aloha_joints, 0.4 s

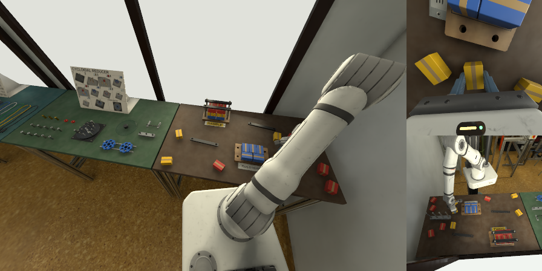R joints 51 39 119 0 23 36, 349 -352 26, 0 0 -100, 100 7 0, 39. Torso joints 568. Base. Camera -2 143 741, 61 -5 -79, -9 -100 0
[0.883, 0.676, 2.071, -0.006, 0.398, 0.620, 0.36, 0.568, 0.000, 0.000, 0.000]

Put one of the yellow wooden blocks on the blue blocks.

[0.873, 0.610, 2.092, -0.007, 0.444, 0.569, 0.27, 0.568, 0.000, 0.000, 0.000]
